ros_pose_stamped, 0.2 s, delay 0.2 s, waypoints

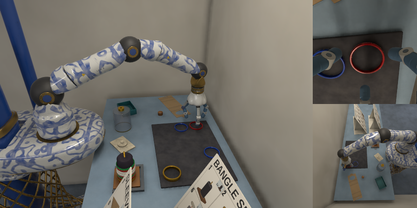R 660 156 54, 1 0 -100, 83 -56 1, 77, tips 0 -47 147, 41 24 147, -40 24 147. Base. Camera 395 -754 673, 7 86 -50, 100 -9 -2
pose: {position: {x: 0.6598, y: 0.1564, z: 0.0544}, orientation: {x: 0.882, y: 0.471, z: 0.006, w: 0.001}}
gripper: {position: 0.0774}
thumb: {thumb_x: 0.0000, thumb_y: -0.0466, thumb_z: 0.1468}
index: {index_x: 0.0407, index_y: 0.0235, index_z: 0.1469}
middle: {middle_x: -0.0401, middle_y: 0.0235, middle_z: 0.1468}
base: {forward: 0.0000, left: 0.0000, turn_left: 0.000}

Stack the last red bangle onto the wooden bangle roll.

pose: {position: {x: 0.6643, y: 0.1509, z: 0.0294}, orientation: {x: 0.883, y: 0.470, z: 0.014, w: 0.007}}
gripper: {position: 0.0711}
thumb: {thumb_x: 0.0000, thumb_y: -0.0446, thumb_z: 0.1463}
index: {index_x: 0.0382, index_y: 0.0225, index_z: 0.1464}
middle: {middle_x: -0.0381, middle_y: 0.0215, middle_z: 0.1463}
base: {forward: 0.0000, left: -0.0001, turn_left: 0.000}
